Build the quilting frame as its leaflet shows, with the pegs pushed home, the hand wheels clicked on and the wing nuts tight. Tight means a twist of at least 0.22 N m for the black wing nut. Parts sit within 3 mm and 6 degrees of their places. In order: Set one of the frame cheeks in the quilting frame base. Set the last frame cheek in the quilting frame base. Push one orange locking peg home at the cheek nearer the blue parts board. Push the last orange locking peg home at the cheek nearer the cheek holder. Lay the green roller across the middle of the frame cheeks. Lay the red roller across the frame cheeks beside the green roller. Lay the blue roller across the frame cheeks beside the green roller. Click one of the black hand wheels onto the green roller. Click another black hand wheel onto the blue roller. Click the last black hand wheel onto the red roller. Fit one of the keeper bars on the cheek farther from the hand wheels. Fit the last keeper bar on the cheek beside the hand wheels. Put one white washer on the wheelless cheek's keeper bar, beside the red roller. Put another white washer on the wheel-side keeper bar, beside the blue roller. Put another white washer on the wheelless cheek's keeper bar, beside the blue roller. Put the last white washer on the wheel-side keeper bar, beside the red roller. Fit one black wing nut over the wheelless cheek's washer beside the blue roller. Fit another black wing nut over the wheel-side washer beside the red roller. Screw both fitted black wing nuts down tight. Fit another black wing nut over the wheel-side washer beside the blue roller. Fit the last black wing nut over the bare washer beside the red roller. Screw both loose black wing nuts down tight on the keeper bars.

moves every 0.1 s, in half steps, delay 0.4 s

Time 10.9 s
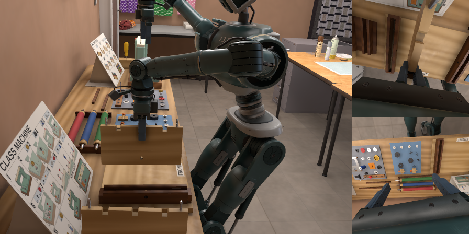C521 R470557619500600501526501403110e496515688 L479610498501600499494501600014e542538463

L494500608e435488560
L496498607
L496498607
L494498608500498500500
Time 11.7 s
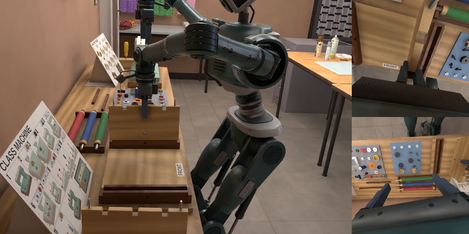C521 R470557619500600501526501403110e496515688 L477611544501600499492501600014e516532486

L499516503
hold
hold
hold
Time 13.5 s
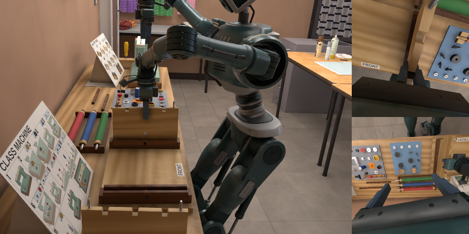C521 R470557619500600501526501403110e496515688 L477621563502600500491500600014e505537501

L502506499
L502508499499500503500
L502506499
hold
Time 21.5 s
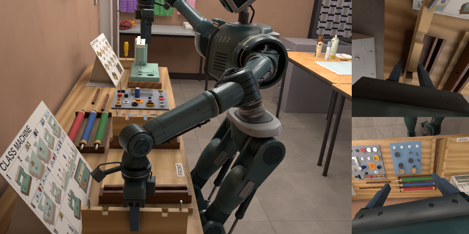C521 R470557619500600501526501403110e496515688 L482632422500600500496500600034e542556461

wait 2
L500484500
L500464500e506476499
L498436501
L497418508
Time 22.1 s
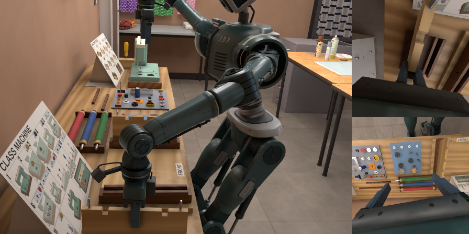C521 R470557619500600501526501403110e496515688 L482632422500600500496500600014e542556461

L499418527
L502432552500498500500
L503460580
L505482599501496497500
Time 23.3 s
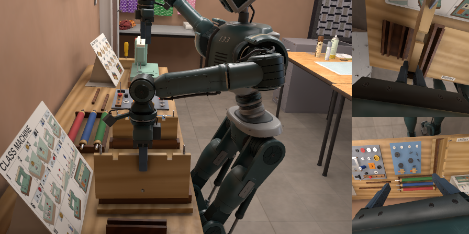C521 R470557619500600501526501403110e496514688 L484611455502600499492501600014e557544457

L501518506
hold
hold
hold
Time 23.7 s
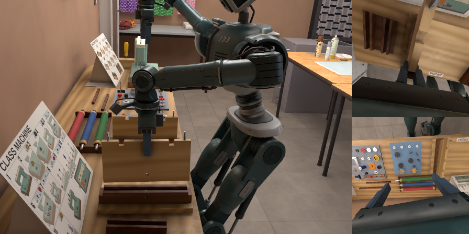C521 R470557619500600501526501403110e496514688 L485612473503600499491501600014e555543458

hold
hold
hold
L502508499501500502500
L501518497
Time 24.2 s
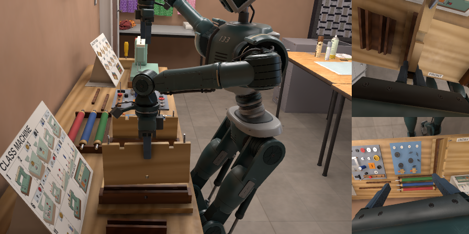C521 R470557619500600501526501403110e496514688 L485614474503600499491501600014e554544458

L501522497
L500522500
L500518500
L500514500
L497508499
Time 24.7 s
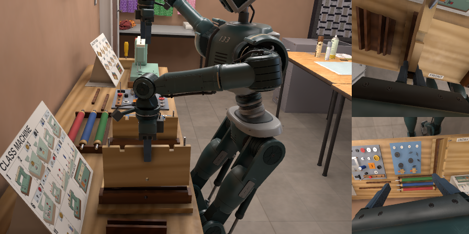C521 R470557619500600501526501403110e496514688 L485617474503600500491500600014e555545458

L494502501
hold
L497498499
L502502499501500502500
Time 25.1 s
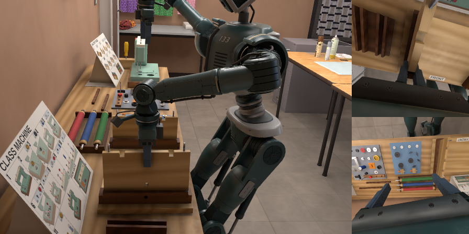C521 R470557619500600501526501403110e496514688 L485621474503600500491500600014e554546458

L502504499
L502506499499500503500
L500506500
L500504500
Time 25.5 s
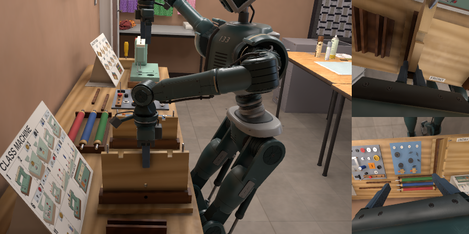C521 R470557619500600501526501403110e496514688 L484621474503600500491500600014e553546458

hold
hold
L500498500
hold
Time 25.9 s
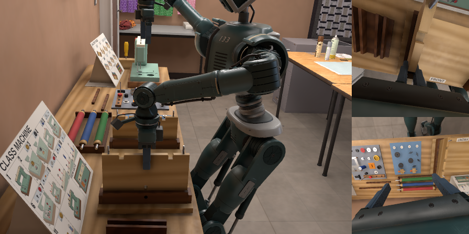C521 R470557619500600501526501403110e496514688 L484623474501600500491500600014e554547458

L500506500
L502512499
L502520499499500503500
L503522501
L503522501
L502516499
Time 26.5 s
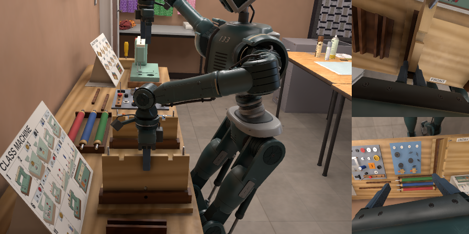C521 R470557619500600501526501403110e496514688 L484624474501600500490500600014e554547458

L500508500
hold
hold
hold
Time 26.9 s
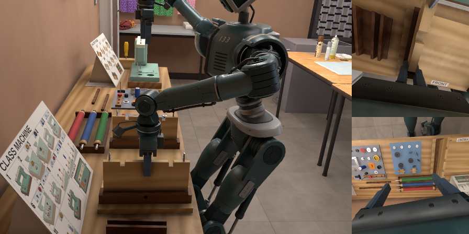C521 R470557619500600501526501403110e496514688 L485629474500600500491500600014e554549458

L500502500500500500522
hold
hold
hold
hold
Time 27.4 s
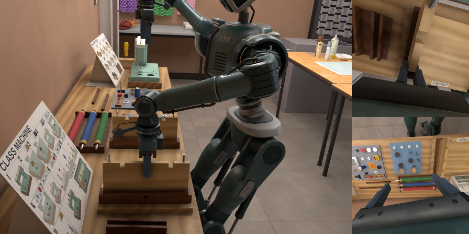C521 R470557619500600501526501403110e496514688 L485629474500600500491500600014e553549458

hold
hold
hold
hold
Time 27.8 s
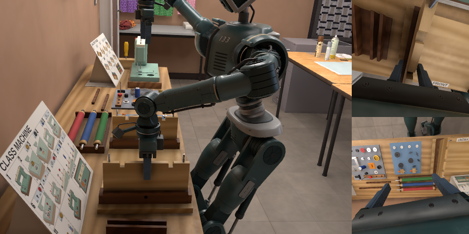C521 R470557619500600501526501403110e496514688 L485630474500600500491500600036e553549458

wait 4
R495516504498510501460 L500486500
R488536512497522499460 L500470500
R480564523495538498460 L500448500
R472584530492550497460 L500436500e515476500
R469596534490558498460e506550537 L500444500
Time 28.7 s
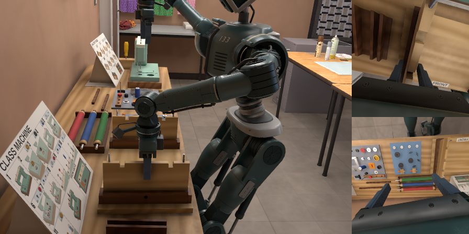C521 R470557619500600501526501403110e496514688 L485630474500600500490500600036e553549458

R466600535491562495460e508548536 L498460501
R466600535491562495460 L500480500
R467600535490560493500e503564531
R467600535490562493500
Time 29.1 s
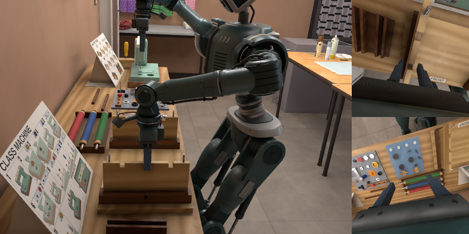C521 R466569623500600497501497400079e496521693 L485620474500600500491500600036e555546457

R466598535492560493500e504560523
R467598535491560491500
R466600535491560489500
R466600535492562488500e502540508
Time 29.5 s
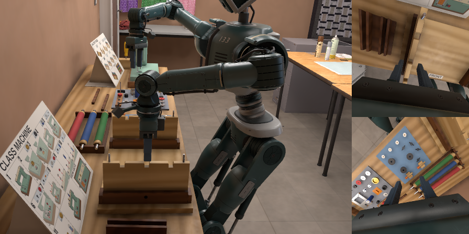C521 R459591631501599490456492410043e497533701 L485614474500600500491500600036e556544458

R466598535492560488500e497540503
R467598533492558488500
R468592532494554487500
R476572524495544489500
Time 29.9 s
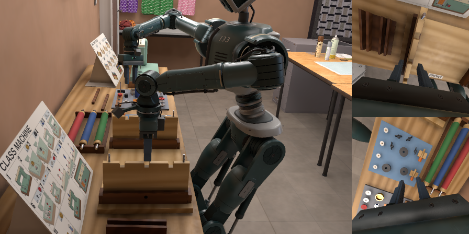C521 R452612638502598483421491439030e498544705 L485615474500600500491500600036e556544458

R483544516495528494500e495522498
R493522508499514498500e501516502
hold
hold
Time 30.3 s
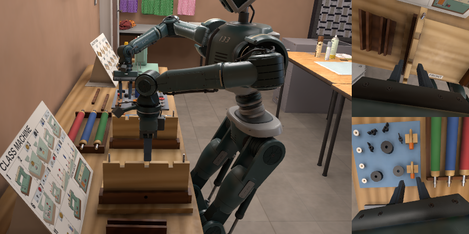C521 R445633646503597477403498478030e496551704 L485614474500600500491500600036e556544458

hold
hold
R501516497
R504532494497500499500
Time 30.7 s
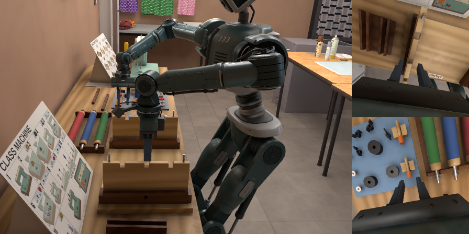C521 R443639648503597475400500491030e495555704 L485615474500600500491500600036e556544458

R505548491
R504554489
R504548489
R502536490
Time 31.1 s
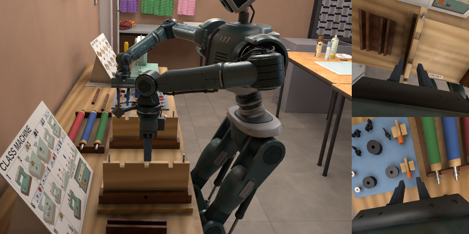C521 R443641647503597475400500491030e495555703 L485615474500600500491500600036e556544458

R502520495
hold
hold
R500500500500500500470
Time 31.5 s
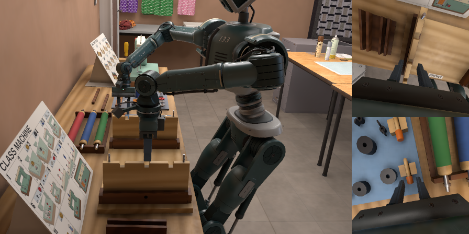C521 R444651645503596474400501491030e492558701 L485615474500600500491500600036e556544458

hold
hold
hold
hold
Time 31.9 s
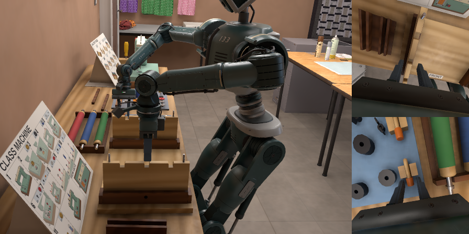C521 R444653645503596474400501491030e491559700 L485615474500600500491500600036e556544458

hold
R500484500
R501466497
R511452480
R523446459
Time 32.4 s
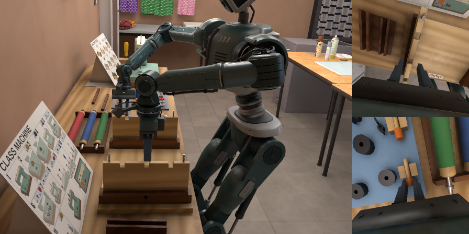C521 R444653645503596474400501491015e491559700 L485615474500600500491500600036e556544458

R538456434e492478493 Le500502500
R548472417e477484478
R552488408e467490467
R553494405499500498500e462494460
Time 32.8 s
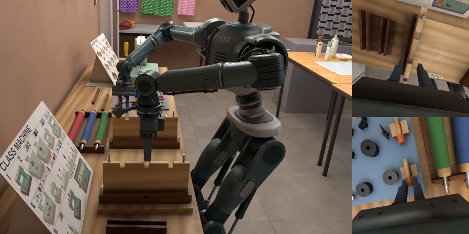C521 R445647643503596474400500491015e492557701 L485615474500600500491500600036e556544458

R553498405e460498455
R552498408e457500445
R554500407e455496439
R552498408499500498500
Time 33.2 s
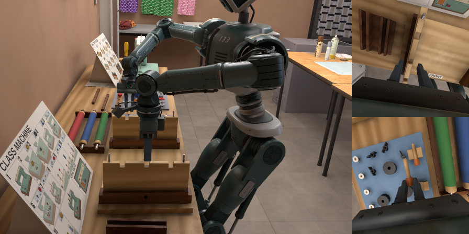C521 R454641627502597474400500491015e489554698 L485614474500600500491500600036e556544458

R550504411
R544514423
R528522450
R511526475
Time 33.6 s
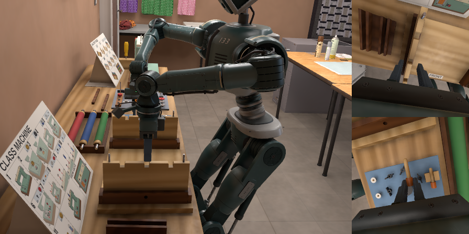C521 R465640607503597474400500491015e479553686 L485615474500600500491500600036e556544458

R501518493
R499506498
hold
R500500500
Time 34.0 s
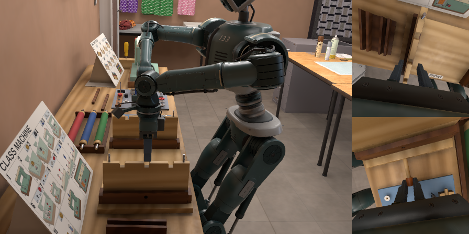C521 R474643591503597474400501491015e472556673 L485615474500600500491500600036e556544458

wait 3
R499504494503498501500
R500508485e491500476
R499512478503498503500e489502466
R499510478503498503500e490500467
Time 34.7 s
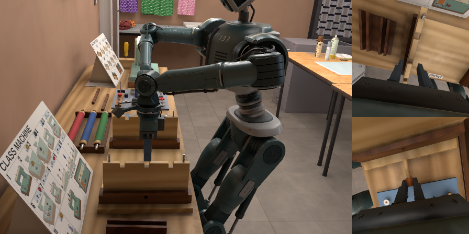C521 R474645590503596474400501491015e472557671 L485615474500600500491500600036e556543458

R499506483e493500475
R500504487e496502486
Re498504492
hold
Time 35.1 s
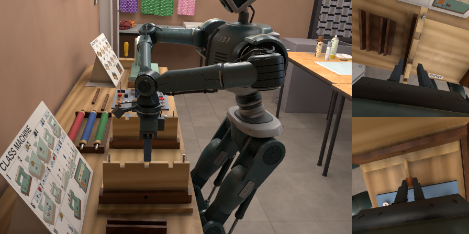C521 R474647587502597475400500490015e470558667 L485615474500600500491500600036e556544458

R501500497
R501500493
R500500491
R500500491
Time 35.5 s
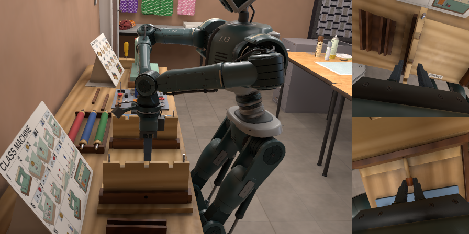C521 R474648585502597476401499490015e469558663 L485615474500600500491500600036e556544458

R500500491
R500500491
hold
hold
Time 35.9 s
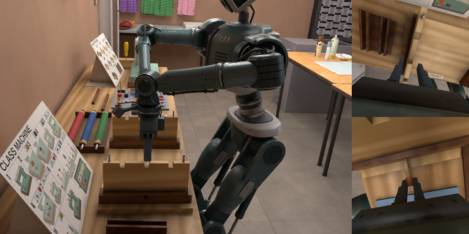C521 R474648583502597476401499489015e469558662 L485615474500600500491500600036e556544458

R500500500
hold
hold
R502500495
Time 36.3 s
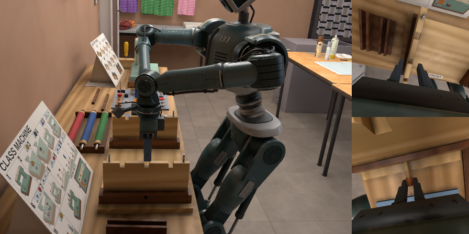C521 R474648582502597476401499489015e468558661 L485615474500600500491500600036e556544458

R501500488
R501500482
R502500479
R503500477
R504502476
R503502477
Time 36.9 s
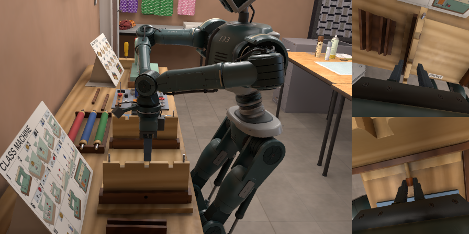C521 R474648581502597476401499489015e468559660 L485615474500600500491500600036e556544458

R503500477
R502500481
R502500486
hold
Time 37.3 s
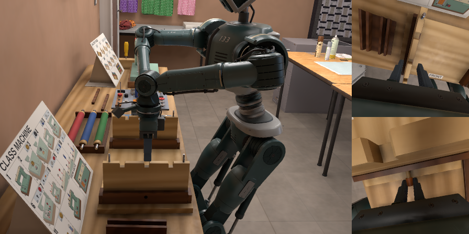C521 R474648576502597476401499490015e467560655 L485615474500600500491500600036e556544458

R500500496
hold
hold
hold
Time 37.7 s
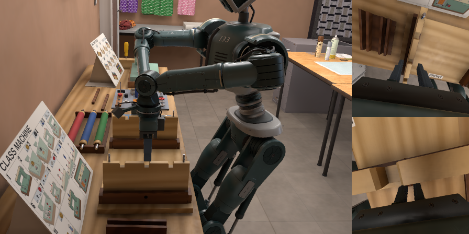C521 R475648572502597477401499490015e467560652 L485615474500600500491500600036e556544458

R499500498500498500517
hold
R500500500500500500500
hold
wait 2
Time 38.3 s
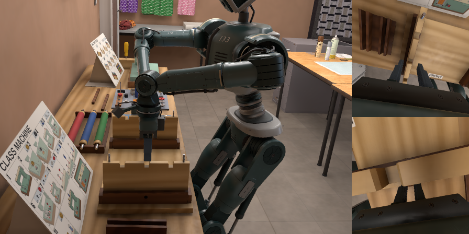C521 R475648572502597477401499489022e467560651 L485615474500600500491500600036e556544458

R500484504 L500490500500500500494
R500468509 L500476500
R498458510 L500456500
R500462509 L500446500
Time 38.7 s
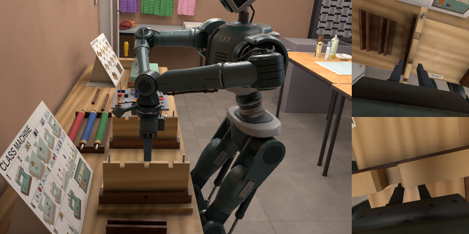C521 R475648572502597477401500489032e467560651 L485615474500600500491500600036e556544458

R498476505 L498452501
L498466501
L500484500
hold
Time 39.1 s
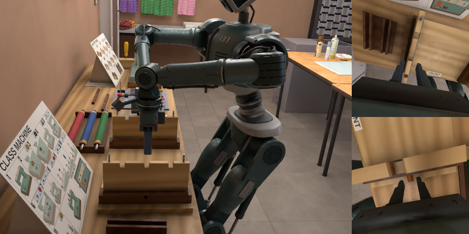C521 R475641574502597476401499489032e467557654 L485608474500600500491500600030e557543458

hold
B499499499
B496495493
B491487482
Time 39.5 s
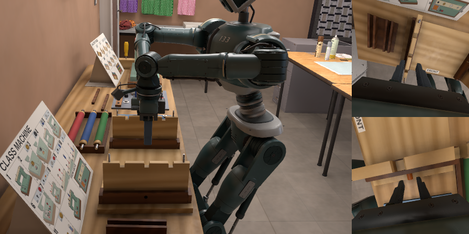C521 R475639574502597476401499489032e467555655 L485602474500600500491500600030e558541458

B485479469
B481474461
B479472458
B481473460
B485478468
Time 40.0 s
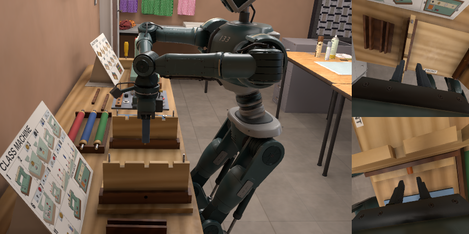C521 R475639581501597477400500493032e470555660 L482602480500600500494500600030e556541461

B490486479
B496494491
R501500497 B497494492
B495487483
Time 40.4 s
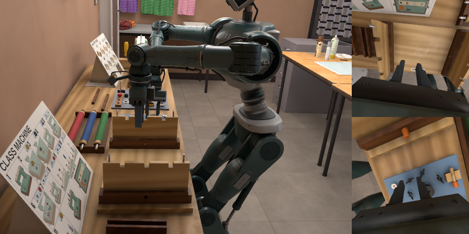C521 R480639606498597476400499505032e484555684 L475602505500600499506501600030e546541476

B490478471
B487472463
B485470460
B486472462
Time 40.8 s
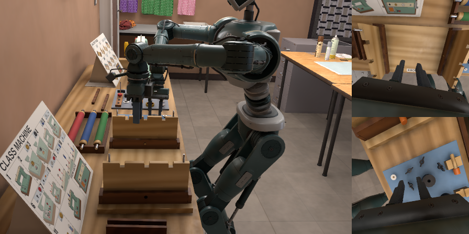C521 R482639613498597477400500508032e490555694 L473603512500600500510500600030e542541483

B488477469
L499500498 B492484478
B496493490
hold
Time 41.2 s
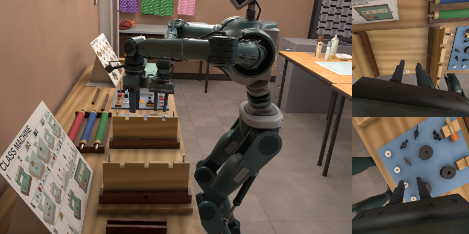C521 R488639636495597477402500519032e503555713 L468602537500600499520500598030e534541498

hold
hold
hold
hold
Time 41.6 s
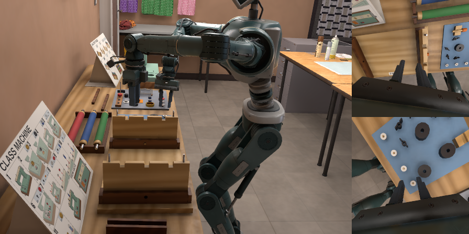C521 R492639647494597477403499524032e513555725 L467602549500600499526501597030e530541509

hold
L496500515498490501500
L491504533497478499500
L483514558494460501500
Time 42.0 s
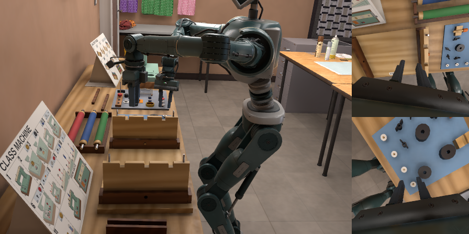C521 R492639646494597477403500524032e513555725 L467602548500600499525500597030e530541508

L478526576492444502500
L474538589490434502500
L474546589491430504500
L474552589492430506500e431498580
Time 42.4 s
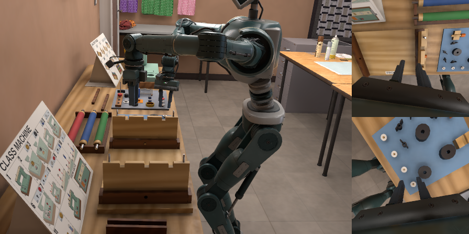C521 R492639646494597477403499524032e513555725 L466603553501600498515502599030e527540510

L476552588492430506500
L476550588490432507500
L474550589489432509500
L474550589490432511500
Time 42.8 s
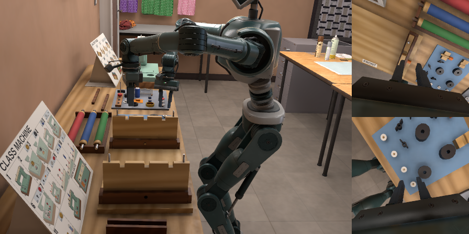C521 R492639646494597477403499524032e513555725 L460611571501600491467509594030e514539522

L474552589490430511500
L474552589491430513500
L476550588491432513500
L477548585491436515500
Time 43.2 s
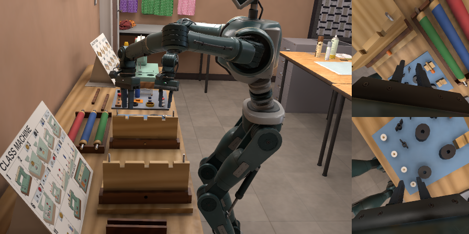C521 R492639646494597477403499524032e513555725 L455622590502599484426512567030e501541542

L477544581491440515500
L482534561492452512500
L488522541495468509500
L493510519498486505500
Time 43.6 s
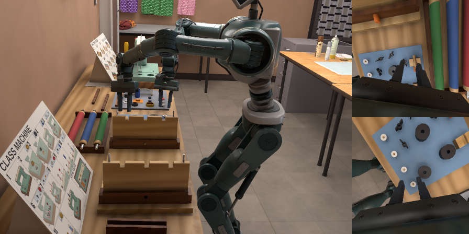C521 R492639646494597477403499524032e513555725 L450633608503598478403508522030e493549564

hold
hold
hold
hold
